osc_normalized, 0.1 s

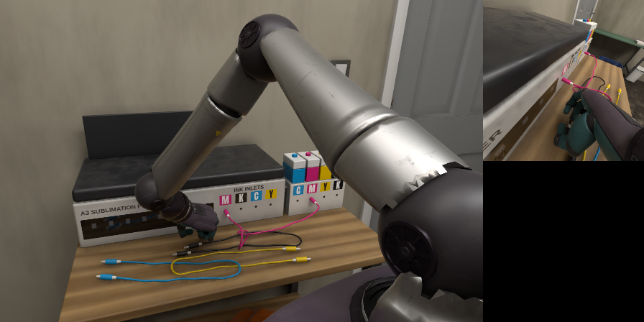R 620 29 825, 39 -1 -92, -4 -100 0, 10, tips 18 29 107, 18 65 108, 6 44 75, -10 40 66, -21 39 60. Base. Camera -62 277 1296, 82 -45 -35, -48 -88 2

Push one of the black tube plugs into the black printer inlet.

[-0.004, -0.002, 0.004, -0.004, 0.011, 0.113, 0.79, 0.000, 0.000, 0.000, 0.000, 0.000, 0.000, 0.000, 0.000, 0.000, 0.000, 0.000, 0.000, 0.000, 0.000, 0.000, 0.000, 0.000, 0.000]
